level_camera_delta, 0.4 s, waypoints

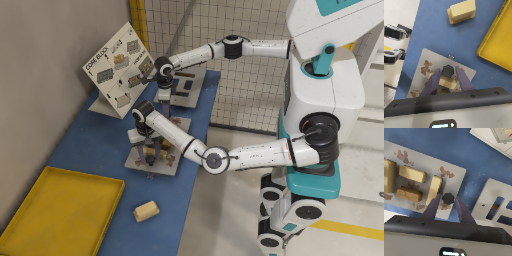R -109 1034 1064, 0 100 0, 4 0 100, 48. L -163 1035 811, 0 100 0, -94 0 -35, 48. Base. Camera 1942, 0 73 69, 100 0 0

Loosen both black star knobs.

R500500500500601500500 L500500500500593500500 B500500500
